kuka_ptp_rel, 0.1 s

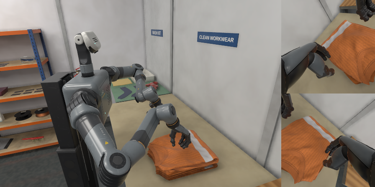R joints 37 58 -50 128 44 -79 53, 497 -118 195, -17 -6 -98, 94 29 -18, 24, tips 16 26 123, 25 67 125, 6 67 124, -14 67 121. L joints 62 66 -82 140 40 -80 97, 443 96 190, -15 0 -99, -99 -7 15, 40, tips 17 -18 123, 26 -75 124, 6 -75 124, -15 -75 121. Torso joints 733. Base. Camera 357 -856 791, -4 92 -38, 100 2 -6

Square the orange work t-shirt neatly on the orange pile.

R: PTP_REL {A1 -0.09, A2 0.17, A3 0.30, A4 -0.50, A5 0.31, A6 0.61, A7 -0.51}
R: GRIP(32.5)
R: SET_thumb({thumb_x 0.1, thumb_y -4.0, thumb_z 0.0})
R: SET_index({index_x 0.4, index_y 4.0, index_z 0.0})
R: SET_middle({middle_x 0.0, middle_y 4.4, middle_z 0.0})
R: SET_ring({ring_x -0.6, ring_y 4.0, ring_z 0.0})
